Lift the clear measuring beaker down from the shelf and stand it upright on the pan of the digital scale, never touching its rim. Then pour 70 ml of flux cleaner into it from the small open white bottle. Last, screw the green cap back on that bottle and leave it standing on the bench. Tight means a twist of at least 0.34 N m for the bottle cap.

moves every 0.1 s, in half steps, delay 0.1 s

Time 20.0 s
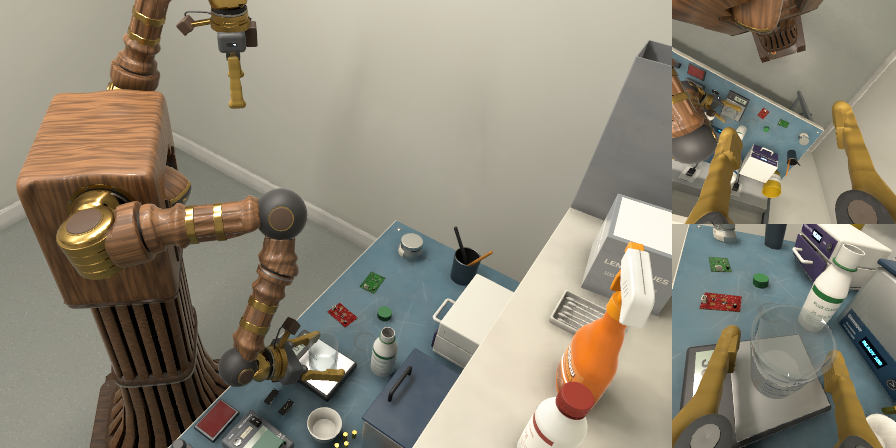C543 R508750419579545543548500412091e479663434 L460635490500600500485500599100e410598547

R496460499500500500504 L503532487493482506500
R496426499 L507558480487470512500
R496398499500500500507 L513580472481458515500
R498378501 L516596467476450519500
R502370499501504502500e453384540 L517604464475444521500e568534513
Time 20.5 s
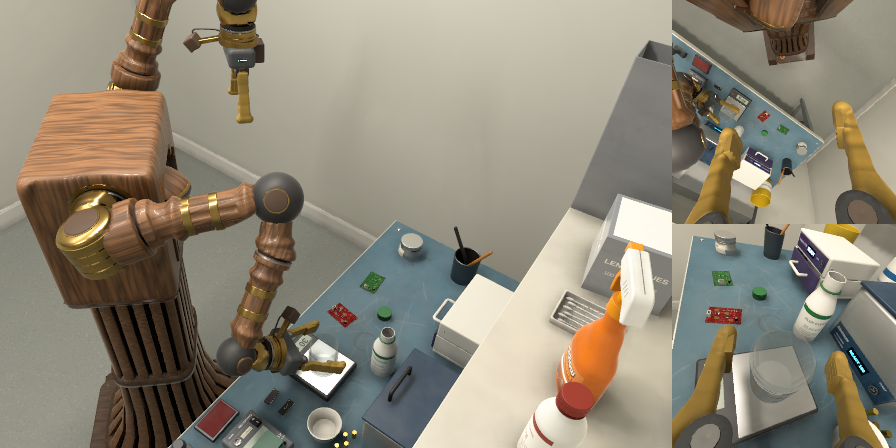C543 R508736419579545543548500412098e476652438 L462646486494599491466506594100e413599548

R513388501500514508500e443386550 L519608462473442522500
R523416500498526515497e435390550 L518610460473442522500
R532450502497536519500e435402542 L520610459473442522500
R538476502496544524495e437414527 L520610459473442522500
R540496504496546526500e445428512 L522608459473442522500
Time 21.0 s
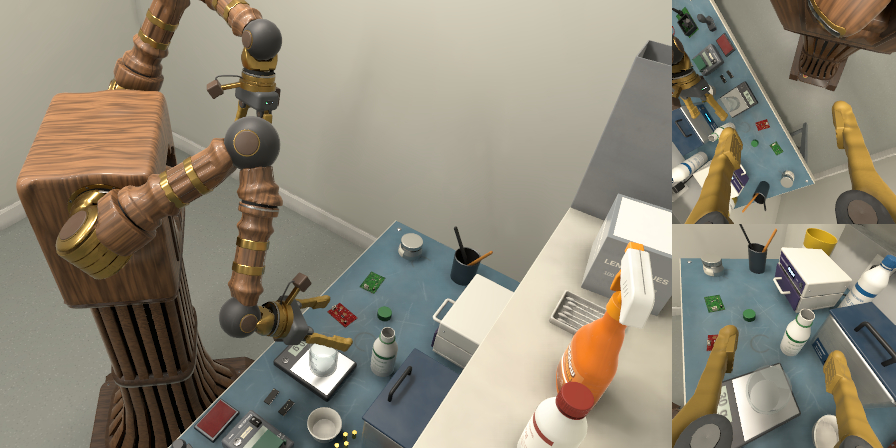C543 R512721419580551532536502407093e466633444 L466666479487595472435513575100e420602551

R541506506496548526497e455444508 L522610459473440522500
R541512506495548528500e467464509 L523608461473440522500
R539516506495548528500e479478508 L523608461471440522500
R539526506495546528500e494500516 L525608460473440522500
R535534507496544526500 L525608460472442520500
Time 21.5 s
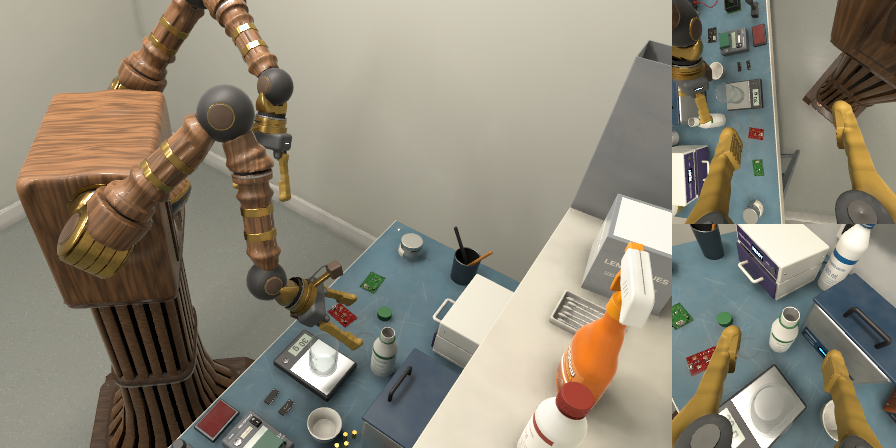C543 R522723420574567502501502400090e455620447 L472689471488585448408511538100e431610553

R526544505497534521500 L525606460474444519500
R516544504498524515497e533546514 L523600463474446519500
R507534502e532538502 L519584470479454516500
Re528530495 L512564476485464512500
R498508501 L507538486489478507500
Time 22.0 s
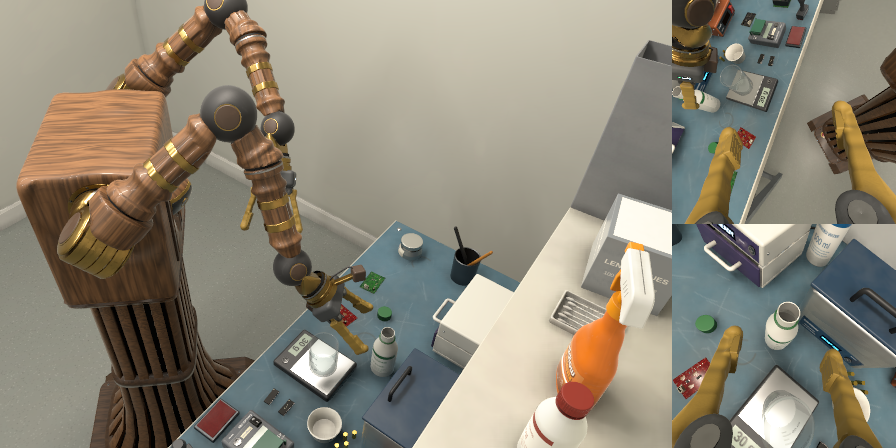C543 R526730421567574490485500401087e456623451 L476706465497576435400502507100e441619553

L500518492
hold
hold
hold
hold
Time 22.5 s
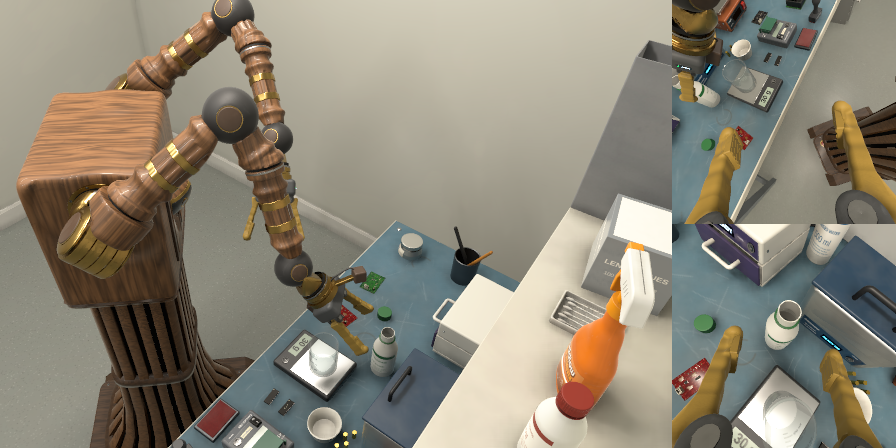C543 R526731421567574490485500401087e457624451 L477710464500573432400500499100e444623554

hold
L498498499
hold
hold
hold
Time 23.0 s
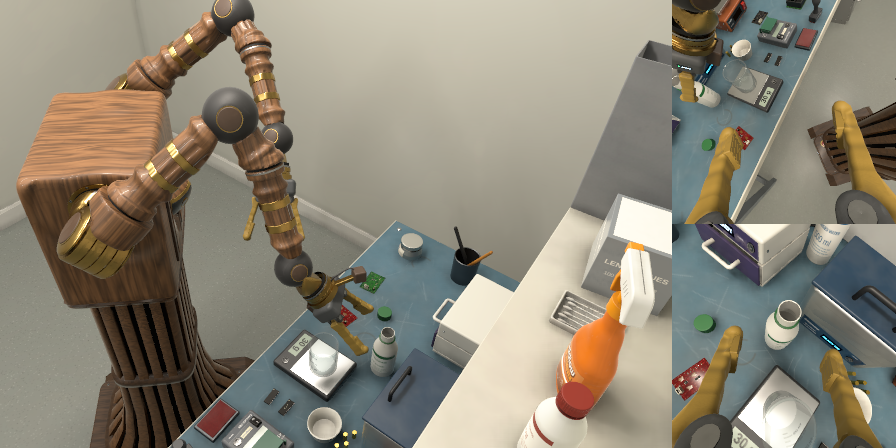C543 R526731421567574490485500401087e457624451 L477710463500573432400500500100e444623554

hold
L493496498
hold
hold
hold
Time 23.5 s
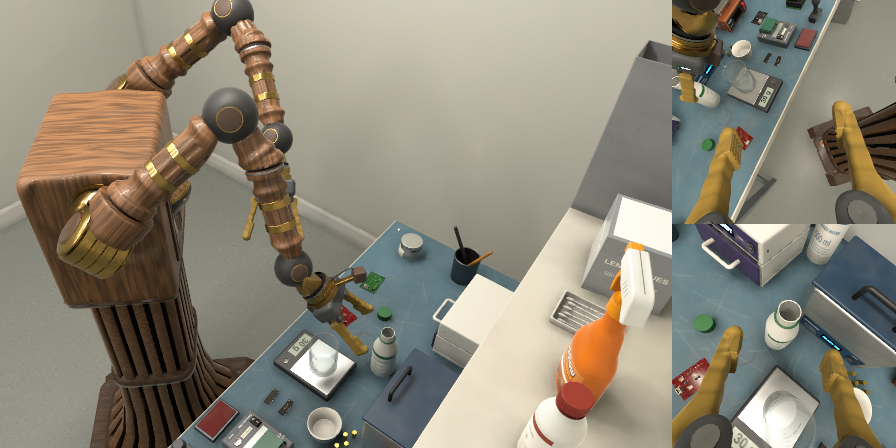C543 R526731421567574490485500401087e457624451 L477710463500573432400500500100e444623554

hold
R506510498500502500494
R518522497500502500484
R532540496
R544552495499500498482
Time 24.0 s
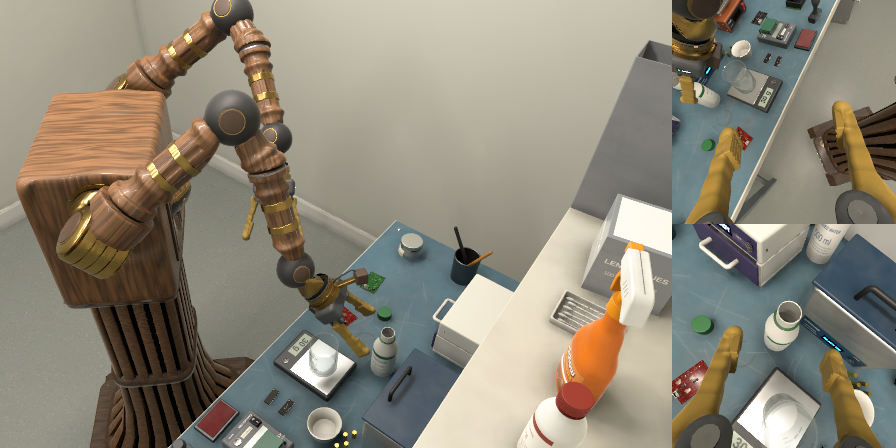C543 R529734421566574489484500401087e459627451 L477710463500573432400500500100e444623554

R550562495
R552562494499500498500
R545554496
R536542495
R520528497
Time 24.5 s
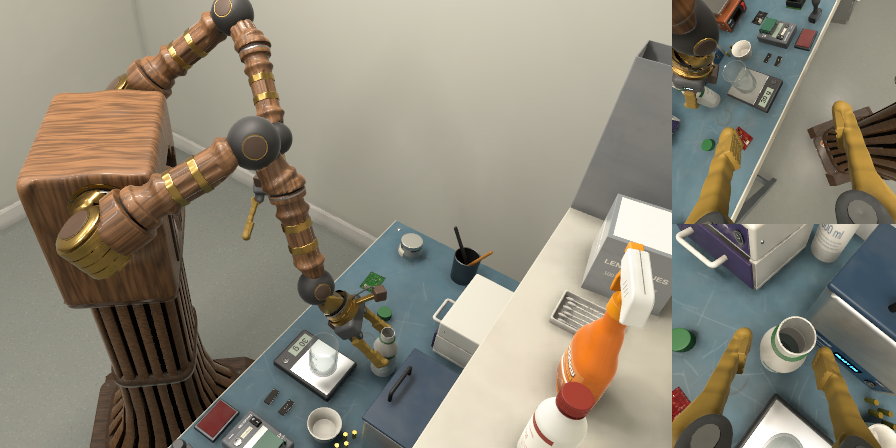C543 R539745419567574489484500401069e467639450 L477710463500573432400500500100e444623554

hold
hold
R498500501500500500473
hold
hold
